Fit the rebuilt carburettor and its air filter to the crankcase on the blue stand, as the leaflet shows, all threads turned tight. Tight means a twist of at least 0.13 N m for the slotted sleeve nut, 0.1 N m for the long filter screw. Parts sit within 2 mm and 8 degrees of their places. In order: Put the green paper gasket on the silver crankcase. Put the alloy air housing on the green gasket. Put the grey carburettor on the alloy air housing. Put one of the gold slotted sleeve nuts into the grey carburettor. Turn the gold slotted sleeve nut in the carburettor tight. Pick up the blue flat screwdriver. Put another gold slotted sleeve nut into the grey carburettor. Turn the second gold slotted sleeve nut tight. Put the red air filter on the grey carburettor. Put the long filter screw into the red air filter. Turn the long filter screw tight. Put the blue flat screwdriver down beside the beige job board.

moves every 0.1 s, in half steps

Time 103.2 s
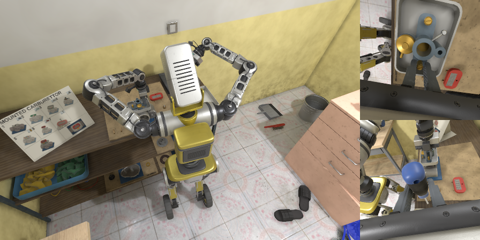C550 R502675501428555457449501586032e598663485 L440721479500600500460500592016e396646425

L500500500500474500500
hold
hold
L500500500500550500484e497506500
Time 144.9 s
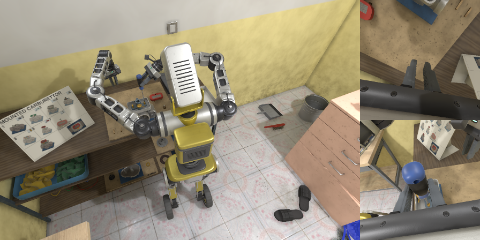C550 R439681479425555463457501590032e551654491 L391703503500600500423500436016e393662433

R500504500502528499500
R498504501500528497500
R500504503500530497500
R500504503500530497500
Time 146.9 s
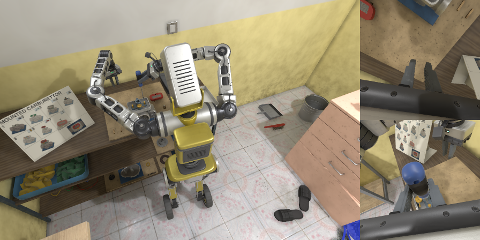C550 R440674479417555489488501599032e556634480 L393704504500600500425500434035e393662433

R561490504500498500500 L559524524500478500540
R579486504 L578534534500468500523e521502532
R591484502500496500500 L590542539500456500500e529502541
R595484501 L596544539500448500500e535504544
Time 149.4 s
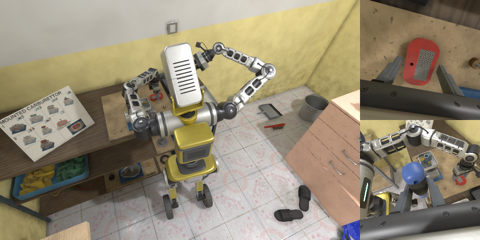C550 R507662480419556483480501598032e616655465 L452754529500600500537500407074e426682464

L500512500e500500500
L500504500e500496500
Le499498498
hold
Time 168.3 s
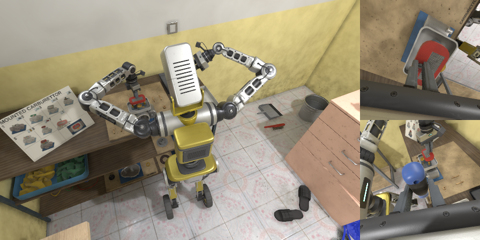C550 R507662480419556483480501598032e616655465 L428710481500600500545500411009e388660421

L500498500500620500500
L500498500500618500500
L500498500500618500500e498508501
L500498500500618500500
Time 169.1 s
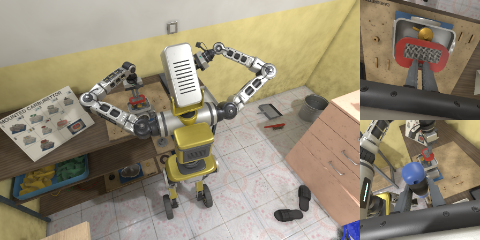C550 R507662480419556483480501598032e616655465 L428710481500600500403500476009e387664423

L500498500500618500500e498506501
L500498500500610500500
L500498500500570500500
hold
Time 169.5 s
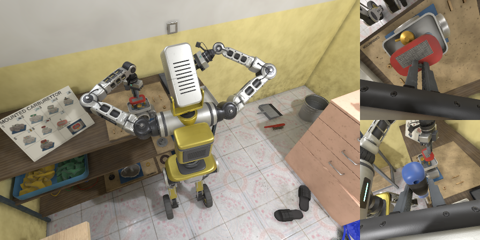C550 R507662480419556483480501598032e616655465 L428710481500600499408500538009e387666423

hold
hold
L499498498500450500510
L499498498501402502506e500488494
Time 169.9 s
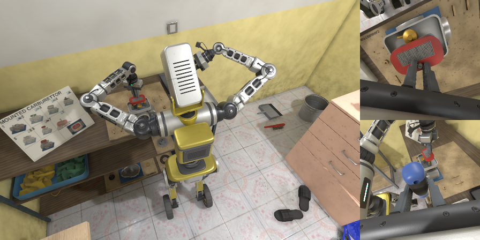C550 R507662480419556483480501598032e616655465 L428710481500600499403500525013e387666423

L499498498500384500500
L502500499500382500500
L500500500500380500500e502488496
L500500500500382500500
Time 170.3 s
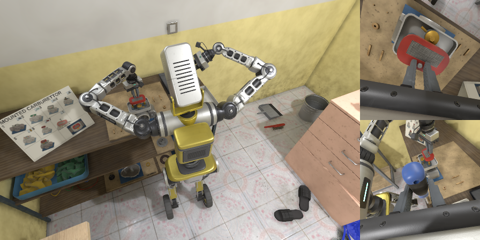C550 R507662480419556483480501598032e616655465 L428710481500600500420500441015e387663422

L502500499500382500500
L502500499500380500500e503488497
L500500500500380500500
L500498500500382500500
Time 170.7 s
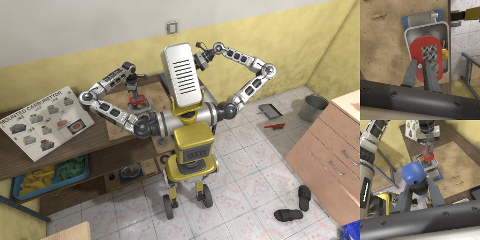C550 R507662480419556483480501598032e616655465 L428710481500600500507500400015e387661421

L500500500500382500500e503486497
L500500500500382500500
L500500500500382500500
L500500500500382500500e505486496
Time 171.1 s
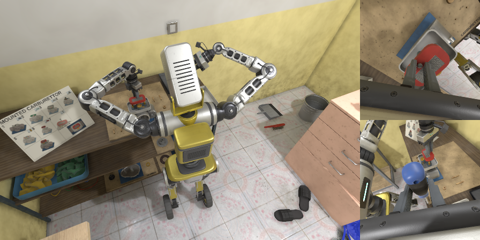C550 R507662480419556483480501598032e616654465 L428710481500600500582500443015e388659421

L500500500500380500500
L500500500500380500500
L500500500500382500500e505484496
L500500500500382500500
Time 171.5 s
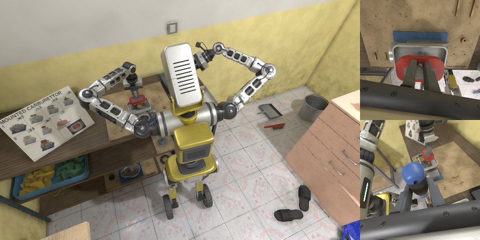C550 R507662480419556483480501598032e616655465 L428710481499600500596500528015e389655420

L500500500500382500500
L500500500502380499500e505484493
L500500500502380499500
L500498500500382500500
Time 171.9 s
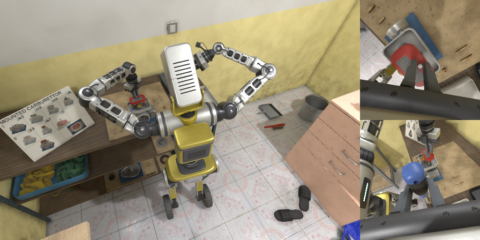C550 R507662480419556483480501598032e616655465 L428710481500600500548500588015e390652419

L500500500500382500500e509482498
L500500500500382500500
L500498500500382500500
L500500500500390500500e507482496
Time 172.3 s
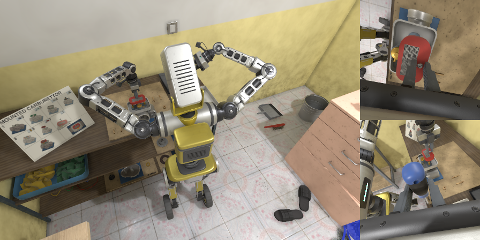C550 R507662480419556483480501598032e616655465 L428709481500600500462500593015e392649419

L500500500500430500500
hold
L500500500500496500500
hold
hold
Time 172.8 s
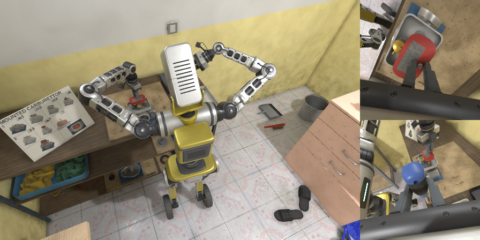C550 R507662480419556483480501598032e616654465 L428709481500600500435500576015e393647419

L500500500500550500484
L500500500500600500500e493514501
L500502500500618500500
L500502500500618500500
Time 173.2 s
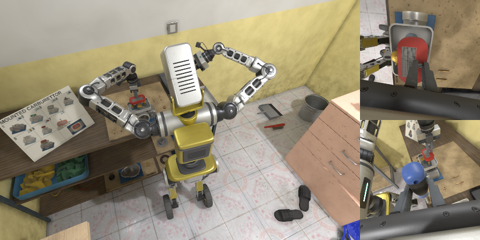C550 R507662480419556483480501598032e616655465 L428709481500600500489500599010e391650419

L500502500500618500500e491518502
L500502500500618500500
L500502500500620500500e493514501
L500500500500620500500
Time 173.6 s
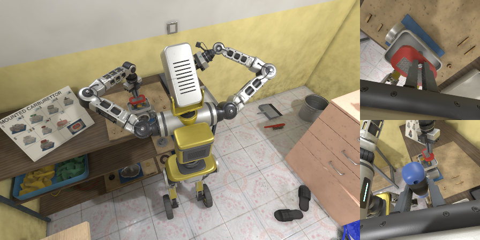C550 R507662480419556483480501598032e616654465 L428709481500600500570500571009e390653420

L500500500500618500500
L500500500500618500500e496512501
L500500500500618500500
L500500500500620500500
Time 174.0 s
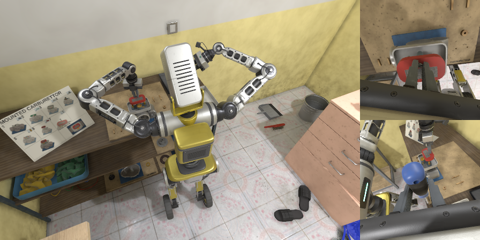C550 R507662480419556483480501598032e616655465 L428709481500600500600500490009e389656420

L500500500500620500500e497510503
L500500500500618500500
L500500500500618500500
L500500500500618500500e497510503
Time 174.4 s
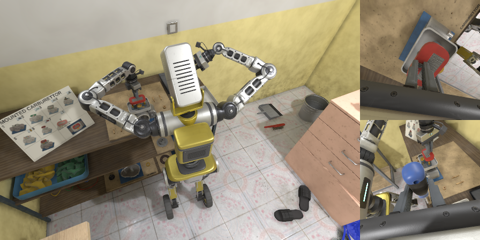C550 R507662480419556483480501598032e616654465 L428709481500600500564500423009e388660421

L500500500500618500500
L500500500500620500500
L500500500500620500500e498508501
L500500500500618500500
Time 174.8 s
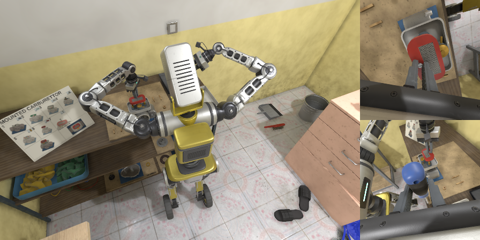C550 R507662480419556483480501598032e616655465 L428709481500600500479500402009e387662422

L500500500500618500500
L500500500500618500500e497506500
L500500500500618500500
L500500500500620500500
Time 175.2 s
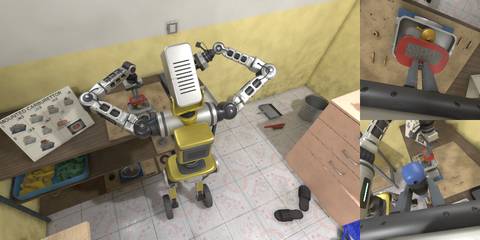C550 R507662480419556483480501598032e616654465 L428710481500600500407500464009e387663423

L500500500502620499500e497510500
L500500500502610499500
L500500500500568500500
L500500500500526500500
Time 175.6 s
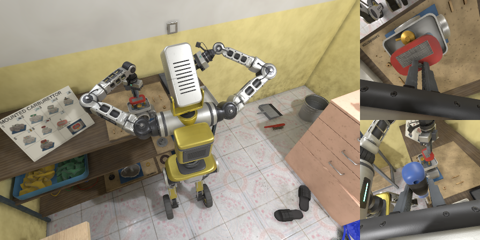C550 R507662480419556483480501598032e616655465 L428710481500600500406500534009e387666423

hold
hold
L499500498500450500510
L499500498500400500506e502488496
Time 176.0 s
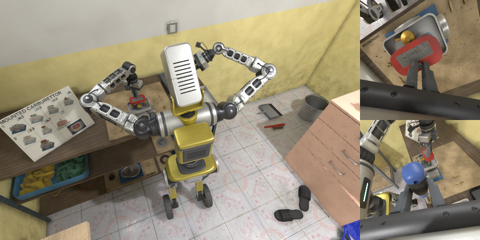C550 R507662480419556483480501598032e616655465 L428710481500600500403500525019e387666423

L500500500500382500500
L503500500500382500500
L500502500500382500500e502488496
L500500500500380500500
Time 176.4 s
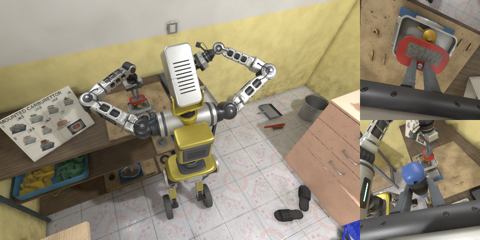C550 R507662480419556483480501598032e616655465 L428710481500600500419500441015e387663422

L500498500500380500500
L500500500500382500500e502488496
L500502500500382500500
L502500499500382500500
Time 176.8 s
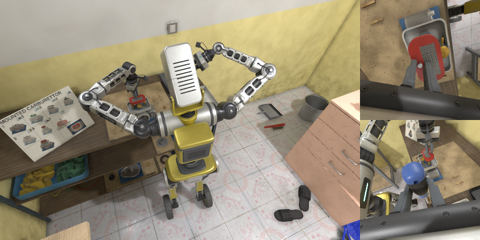C550 R507662480419556483480501598032e616655465 L428710481500600500496500400015e388661422

L500500500500382500500e502490496
L500500500500380500500
L500500500500380500500e502488496
L500500500502382499500
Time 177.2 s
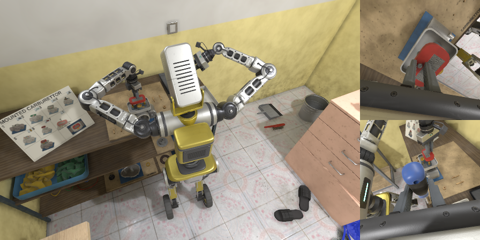C550 R507662480419556483480501598032e616655465 L428710481500600500568500426015e388659421

L500500500502382499500e503486495
L500500500499382498500
L500498500499382498500
L500500500500380500500e505484496
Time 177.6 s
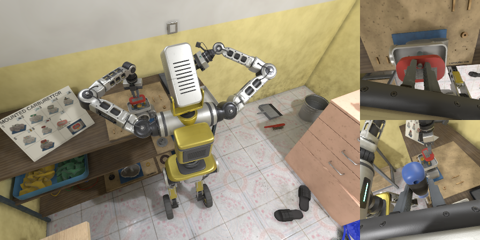C550 R507662480419556483480501598032e616655465 L428710481500600500600500506015e389656420

L500500500500380500500
L500500500500382500500
L500500500500382500500e506484495
L500500500500382500500
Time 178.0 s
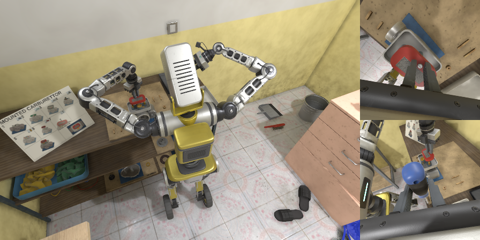C550 R507662480419556483480501598032e616655465 L428710481500600500558500582015e390653420

L500498500500382500500e507482496
L500500500500380500500
L500500500502380499500e508482494
L500500500502390499500
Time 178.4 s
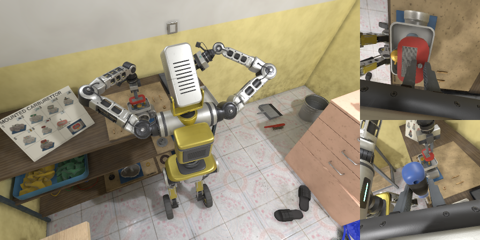C550 R507662480419556483480501598032e616655465 L428710481500600500462500592015e392649419

L500500500500432500500
L500500500500476500500
L500500500500496500500
R500500500
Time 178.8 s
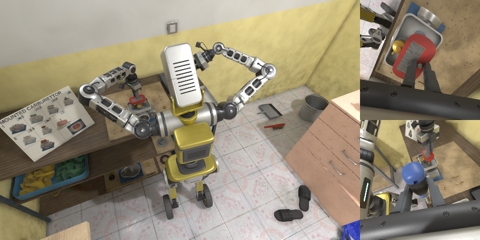C550 R507662480419556483480501598032e616655465 L428710481500600500435500576015e392648418

L500500500500508500484
L500500500500550500500
L500500500500594500500e494512502
L500500500500614500500
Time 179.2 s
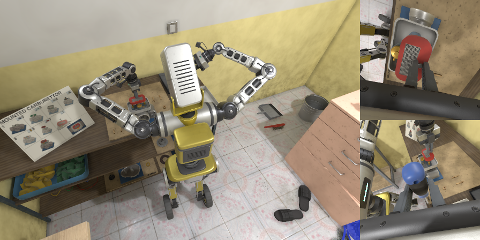C550 R507662480419556483480501598032e616655465 L428710481500600500467500594009e391649419

L500500500500618500500
L500500500499620498500e493514504
L500500500500620500500
L500500500500618500500
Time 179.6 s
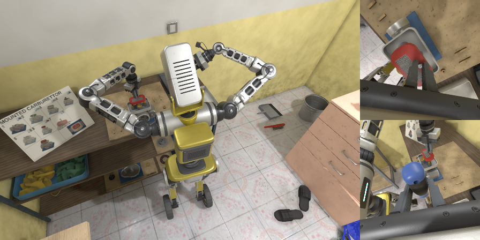C550 R507662480419556483480501598032e616654465 L428710481500600500553500585009e390653420

L500500500500618500500e495516504
L502500499500618500500
L502500499500620500500e497510503
L502500499500620500500
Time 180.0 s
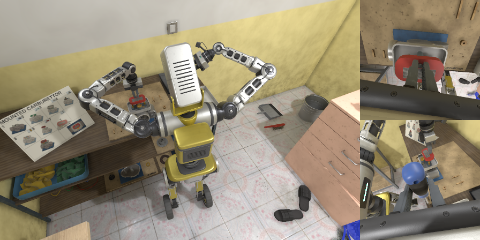C550 R507662480419556483480501598032e616655465 L428710481500600500599500512009e389656421

L502500499500618500500
L499500498499618498500e497510503
L499500498500620500500
L499500498500618500500
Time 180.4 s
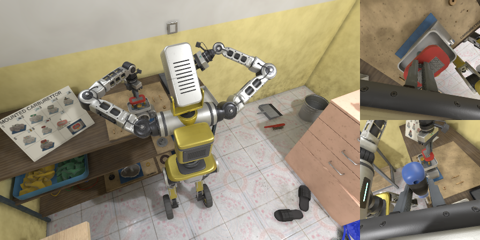C550 R507662480419556483480501598032e616654465 L428710481500600499579499439009e388659421

L500500500500618500500e500510506
L500498500500618500500
L499498498500620500500
L499498498500620500500e498508501
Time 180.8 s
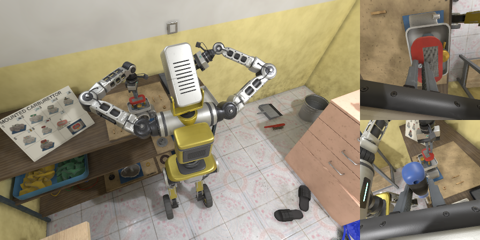C550 R507662480419556483480501598032e616655465 L428710481500600499490499400009e387662422

L499498498500618500500
L500498500500618500500e498506501
L500498500500618500500
L500498500502618499500
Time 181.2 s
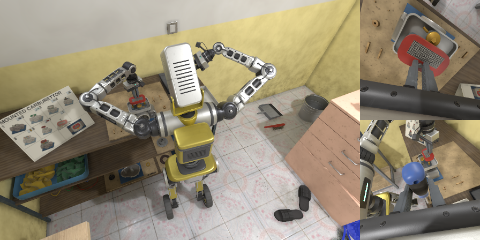C550 R507662480419556483480501598032e616655465 L428710481500600499417499445009e387664423

L499498498502620499500e498508501
L499498498500620500500
L500498500500610500500
L500498500500568500500e500500500
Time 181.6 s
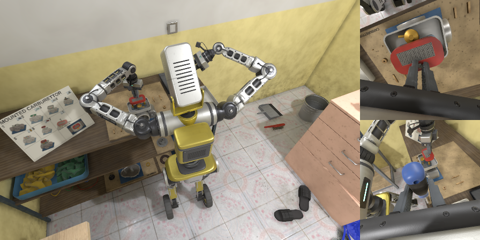C550 R507662480419556483480501598032e616654465 L428710481500600500404500528009e387666423

L500498500500524500500
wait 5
L499496498
hold
hold
L499496498500452500510
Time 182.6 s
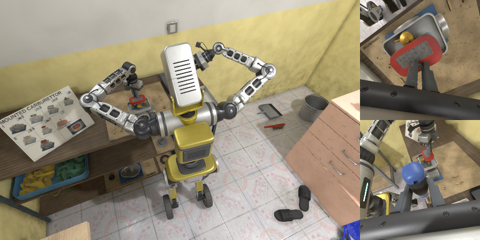C550 R507662480419556483480501598032e616655465 L428710481500600500408500538009e387665423

L500496500500402500506
L500496500500382500500e502488496
L502500499500380500500
L500500500500382500500
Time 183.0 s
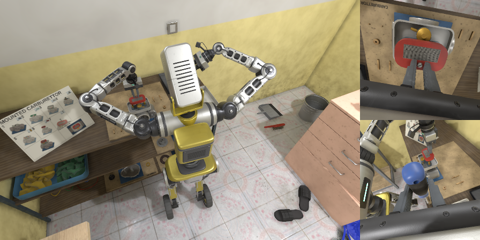C550 R507662480419556483480501598032e616655465 L428709481500600500404500470015e387664422

L499500498498382501500e503490500
L499500498498380501500
L500500500500380500500e502486496
L500502500500382500500
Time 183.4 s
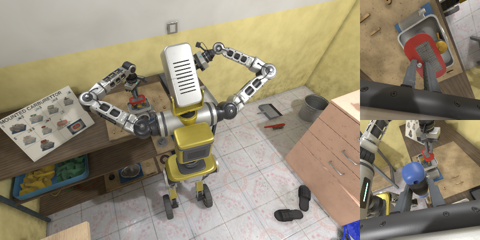C550 R507662480419556483480501598032e616654465 L428709481500600500474500403015e387662422

L500500500500382500500
L502500499500382500500e503490497
L500500500500382500500
L500500500500382500500e505484496
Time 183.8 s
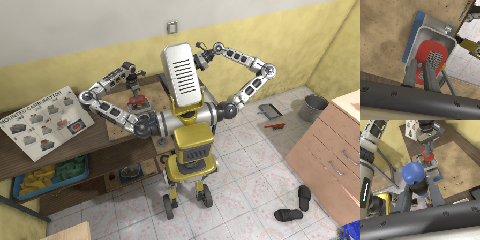C550 R507662480419556483480501598032e616655465 L428709481500600500558500419015e388660421

L500500500500380500500
L500498500500380500500
L500500500500382500500e506484498
L500500500500382500500
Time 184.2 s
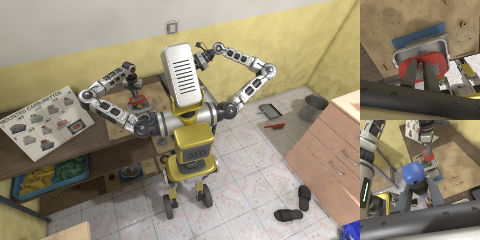C550 R507662480419556483480501598032e616655465 L428709481500600500600500495015e389656420

L500498500500390500500
L500500500500430500500
hold
L500500500500496500500
